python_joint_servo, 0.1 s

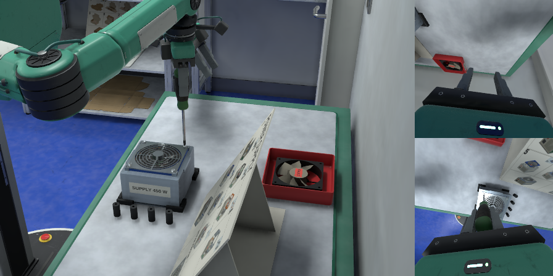R joints 93 29 -83 102 -86 98 51, 557 -80 266, 1 0 -100, 38 -93 0, 29. L joints 93 51 -98 128 54 -75 79, 563 184 202, 57 -5 -82, 8 100 0, 50. Torso joints 678. Base. Camera 859 -1146 795, -19 84 -52, 98 22 0
right.servo_j([1.630, 0.507, -1.441, 1.785, -1.496, 1.710, 0.899])
right.gripper.move(0.029)
left.servo_j([1.631, 0.887, -1.710, 2.232, 0.941, -1.314, 1.374])
left.gripper.move(0.050)
torso.move(0.678)
base.move(0.000, 0.000, 0.000)

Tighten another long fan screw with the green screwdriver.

right.servo_j([1.618, 0.505, -1.425, 1.782, -1.502, 1.721, 0.435])
right.gripper.move(0.000)
